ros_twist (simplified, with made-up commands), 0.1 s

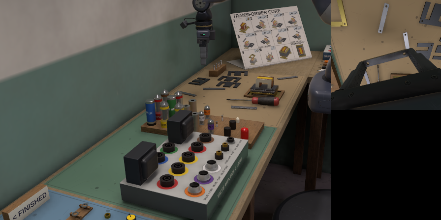R 588 59 960, 1 1 -100, 31 -95 -1, 95. Base. Camera 28 1426 1329, 45 -81 -37, -89 -46 -7

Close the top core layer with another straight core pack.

twist: {linear: {x: -0.235, y: -0.134, z: -0.063}, angular: {x: -0.03, y: -0.03, z: 1.28}}
gripper: {position: 0.086}
cmd_vel: {linear: {x: 0.000, y: 0.000}, angular: {z: 0.00}}
